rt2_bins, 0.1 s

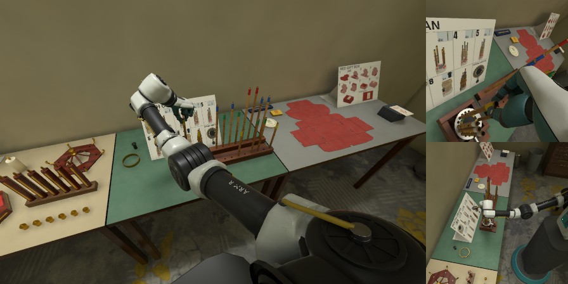R 655 -261 298, 0 0 -100, 25 -97 0, 0, tips 16 38 125, 16 59 126, 6 45 63, -10 43 56, -22 42 51. Base. Head -32 44. Camera 63 -46 762, 61 -38 -70, -53 -85 0

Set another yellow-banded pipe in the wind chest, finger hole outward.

0 127 129 127 128 128 129 255 128 128 128 128 128 128 128 128 128 128 128 128 128 128 128 128 128 128 128 128
